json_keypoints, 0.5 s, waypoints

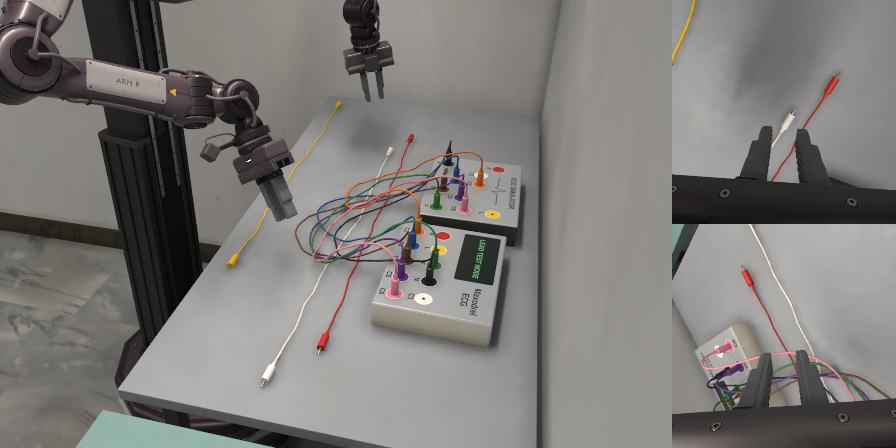R 378 -204 146, 52 -19 -83, -80 23 -56, 22. L 305 373 148, 14 11 -98, 81 56 18, 22. Base. Camera 888 -1051 751, -37 76 -54, 90 43 0
{"right": {"points": [314.8, -181.5, 246.1, 394.7, -208.9, 158.3, 360.8, -199.0, 134.6]}, "left": {"points": [288.7, 359.0, 266.1, 322.4, 384.6, 151.8, 288.0, 360.9, 144.3]}, "base": [0.0, 0.0, 0.000]}

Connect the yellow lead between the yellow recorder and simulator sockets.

{"right": {"points": [267.1, -129.9, 202.3, 311.7, -183.5, 102.4, 270.4, -182.0, 92.2]}, "left": {"points": [177.5, 448.0, 209.5, 193.1, 499.8, 100.4, 153.2, 485.7, 96.2]}}
